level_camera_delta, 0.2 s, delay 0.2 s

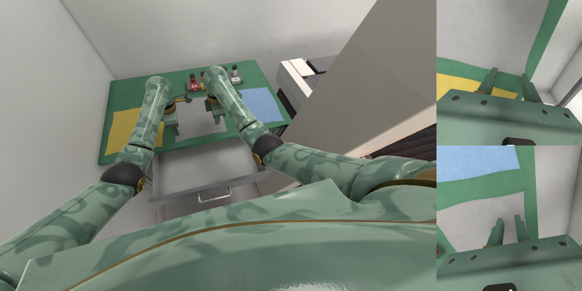R -8 528 425, 0 100 0, 25 0 -97, 24. L -188 530 378, 0 100 0, 26 0 -96, 50. Base. Camera 1352, 0 88 48, 100 0 0

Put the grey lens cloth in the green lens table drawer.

R500500500 L500500500 B540500500
